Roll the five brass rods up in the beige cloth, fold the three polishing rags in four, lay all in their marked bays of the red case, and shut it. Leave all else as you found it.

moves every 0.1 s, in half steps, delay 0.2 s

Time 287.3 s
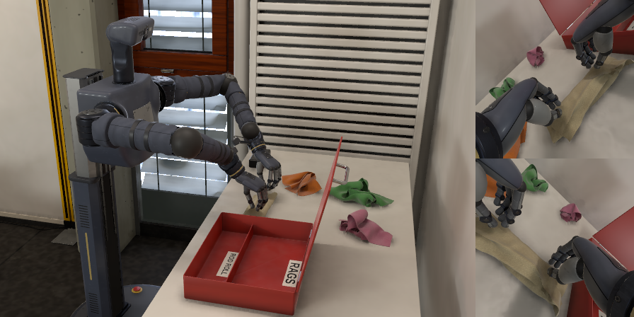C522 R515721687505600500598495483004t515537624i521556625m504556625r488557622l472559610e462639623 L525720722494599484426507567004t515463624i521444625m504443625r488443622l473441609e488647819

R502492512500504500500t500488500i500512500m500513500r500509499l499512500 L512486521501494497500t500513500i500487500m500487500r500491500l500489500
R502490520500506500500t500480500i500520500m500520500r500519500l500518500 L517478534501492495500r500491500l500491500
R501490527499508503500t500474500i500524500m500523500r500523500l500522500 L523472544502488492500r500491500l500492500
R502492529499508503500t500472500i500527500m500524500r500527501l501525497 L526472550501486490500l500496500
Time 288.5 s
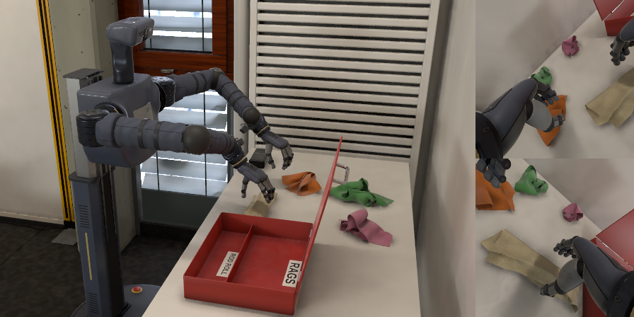C522 R517720702502600500595498469082t515498625i521595626m504595625r488596621l472596606e467642637 L540708747513599491413516547030t515476624i521431625m504431625r488430622l472429610e475644831

hold
R500500500 L498500501
hold
hold
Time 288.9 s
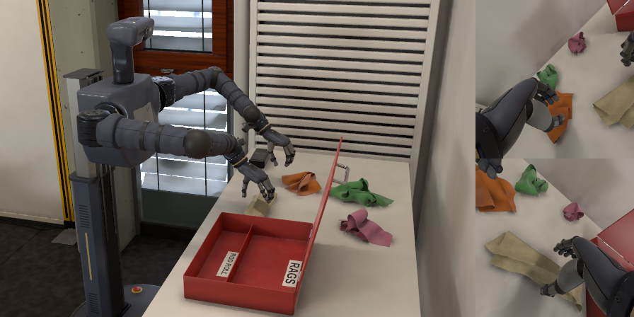C522 R517720704502600500595498468082t515498625i521595626m504595625r488596621l473595607e468646640 L542707749515599492412517544030t515476624i521431625m504431625r488430622l472429610e474643832

R500508500
R499516498e497522495
R499524498e494542494
R502528499e493550495
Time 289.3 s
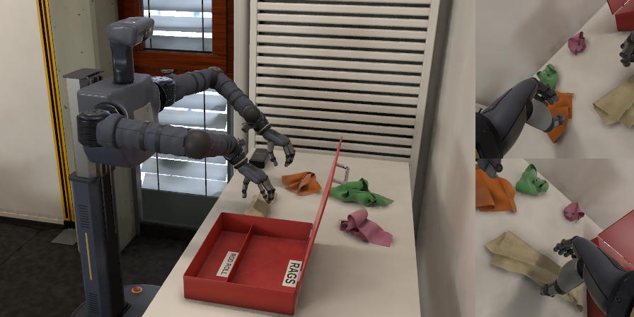C522 R517722704502600500595498468082t515498625i521595626m504595625r488596621l473595607e468646640 L542707749515599492412517544030t515476624i521431625m504431625r488430622l472429610e474643832

R502528499e493544500
R500526500e493536500
R500520500
R500518500
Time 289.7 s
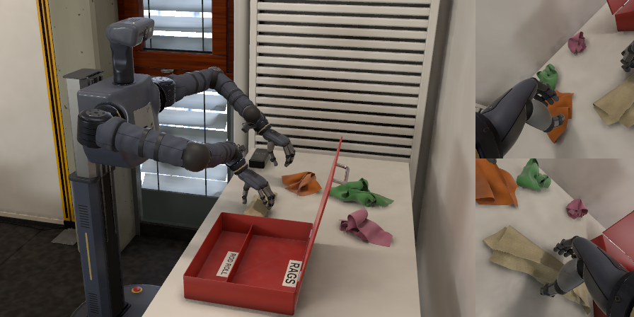C522 R517728704502600500595498468082t515498625i521595626m504595625r488596621l473595607e466656639 L542707749515599492412517544030t515476624i521431625m504431625r488430622l472429610e474643832

R500516500
R500512500
R500508500
R498504501e495514496
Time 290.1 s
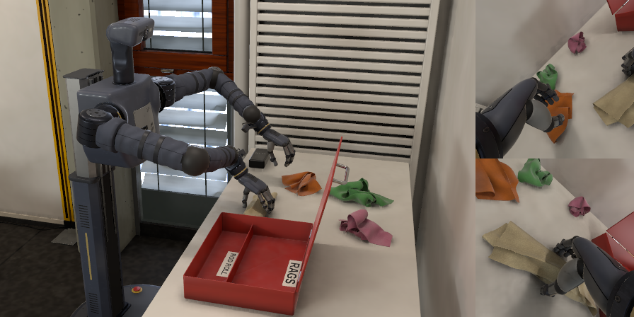C522 R517731704502600500595498468082t515498625i521595626m504595625r488596621l473595607e466659639 L542707749515599493412517544030t515476624i521431625m504431625r488430622l472429610e474643832

R498502501e495514496
hold
hold
Rt500503500i500497500m500496500r500495500l500496502
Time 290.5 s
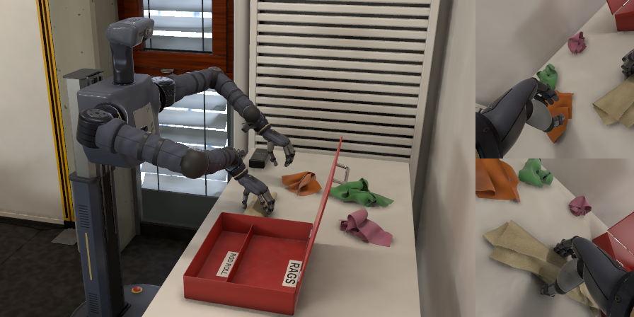C522 R517732704502600500595498468081t515498625i521595626m504595625r488596621l473595607e465661639 L542707749515599493412517544030t515476624i521431625m504431625r488430622l472429610e474643832

Rt500504500m500495500r500494500l500495502
Ri500496500r500494500
Rt500505500i500496500m500495500r500494500l500496501
Rm500495500r500494500l500495501
Rt500505500i500496500m500495500r500494500l500495500
